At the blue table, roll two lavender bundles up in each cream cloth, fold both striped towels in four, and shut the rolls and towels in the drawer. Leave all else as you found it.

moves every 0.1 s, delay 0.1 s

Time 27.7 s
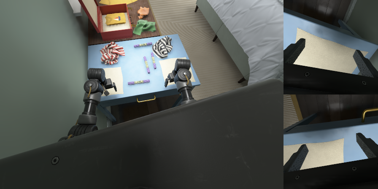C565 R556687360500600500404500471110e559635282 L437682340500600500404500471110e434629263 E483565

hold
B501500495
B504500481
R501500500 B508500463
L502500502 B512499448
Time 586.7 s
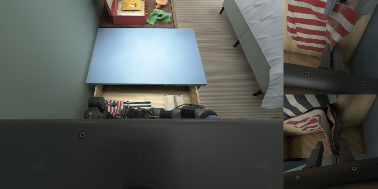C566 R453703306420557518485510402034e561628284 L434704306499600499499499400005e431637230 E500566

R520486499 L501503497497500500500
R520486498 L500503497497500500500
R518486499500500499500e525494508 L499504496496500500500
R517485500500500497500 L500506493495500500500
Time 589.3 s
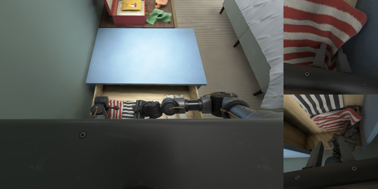C566 R477681306435573521486516402034e587618294 L434719293499591458499458409022e432638245 E500566

L500500495495500500500
L500500493494500500500
L500500494494500500500
L500500494495500500500
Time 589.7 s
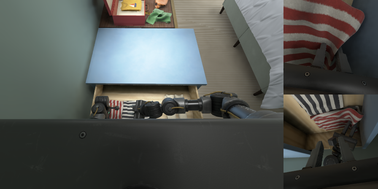C566 R477681306435573521486516402034e587618294 L434719291499587451499451413022e432638247 E500566

L500498494495500500500
L500493496
L500487498501500500500
L500484499503500500500
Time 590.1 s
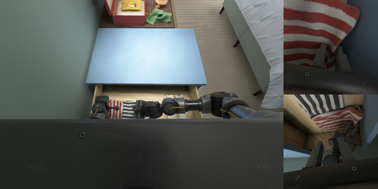C566 R477681306435573521486516402034e587618294 L434717289499585448499448415022e432638247 E500566

L500483499503500500500
L500484500503500500500
L500483501504500500506
L500481505507500500500
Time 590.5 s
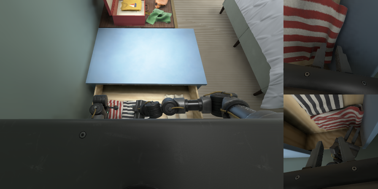C566 R477681306435573521486516402034e587618294 L434710289499588452499452412022e432638242 E500566

L500478509509500500512
L500476511511500500500e502499486
L501475512511500500506
L501476511511500500500
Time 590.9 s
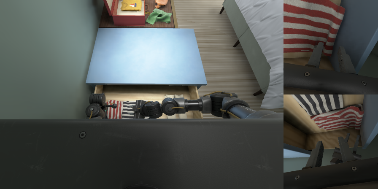C566 R477681306435573521486516402034e587618294 L434701293499593465499465407039e431638236 E500566

L501478511510500500500
L500486507507500500500
hold
hold
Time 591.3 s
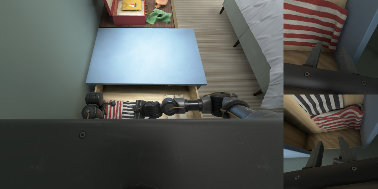C566 R477681306435573521486516402034e587618294 L434693296499597476499476403040e431637232 E500566

hold
hold
L501509514503500500497
L503519528507500500494
L504525535509500500500
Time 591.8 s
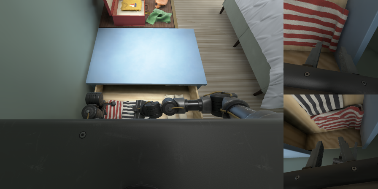C566 R477681306435573521486516402034e587618294 L434696300499598479499479402040e431638235 E500566

L504525535509500500490
L504524535509500500500
L504524533510500500500
L503523525508500500500
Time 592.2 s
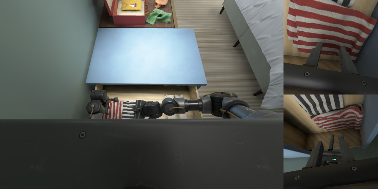C566 R477681306435573521485516402034e587618294 L436705312499599489499489401032e432638241 E500566

L503524516506500500500
L503524512504500500500
L502523510504500500500
L501516507
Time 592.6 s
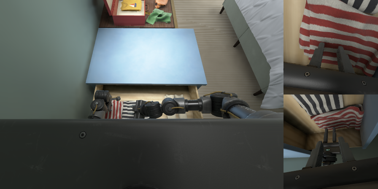C566 R477681306435573521485516402034e587618294 L437715320499600497499497400030e432638247 E500566

L500510502
L500506501
L500506501
L500507501
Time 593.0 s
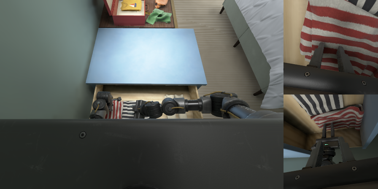C566 R477681306435573521486516402034e587618294 L437720322499600500499500400030e433638250 E500566

L500506500
L500504500
hold
hold
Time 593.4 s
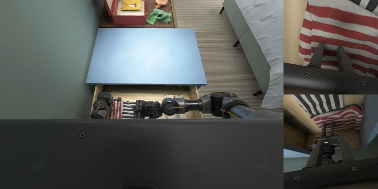C566 R477681306435573521485516402034e587618294 L437723322499600500499500400030e433638251 E500566

hold
L500501500
L500502500
L500502502
L500501505
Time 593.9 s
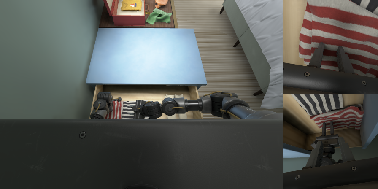C566 R477681306435573521486516402034e587618294 L437723323499600500499500400030e433638251 E500566

L500501507
L500501507
L500501507
L500501507
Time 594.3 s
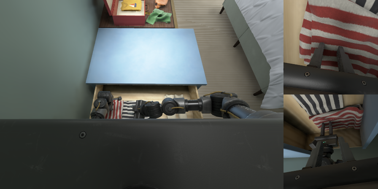C566 R477681306435573521485516402034e587618294 L437723325499600500499500400030e433637253 E500566

L500501507
L500501507
L500501507
L500501507
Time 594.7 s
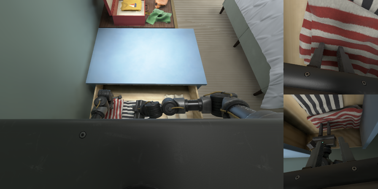C566 R477681306435573521486516402034e587618294 L437723327499600500499500400030e433637256 E500566

hold
hold
hold
hold
R515496489505498499500e514498495 L499490501500500500503
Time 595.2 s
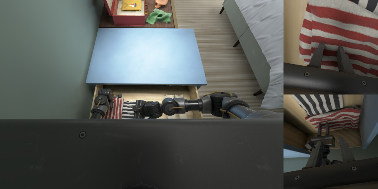C566 R477681306435573521486516402034e587618294 L437723329499600500499500400030e434637258 E500566

R529492477510497497500 L499478500500500500505
R538489469512496496500 L500469499
R538489469513496496500 L501468497500500500511
R537489470513497496500 L499468497502500500500
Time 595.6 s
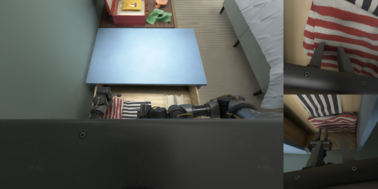C566 R487678298436573527490526404034e597618288 L437716328499600500499500400030e433637254 E500566

R536491470513497495500 L498469495503500500518
R534492471513496496500 L498468493503500500500
R532495471513497496500e522505454 L498467492503500500512
R528499471511499497500 L498467492503500500500
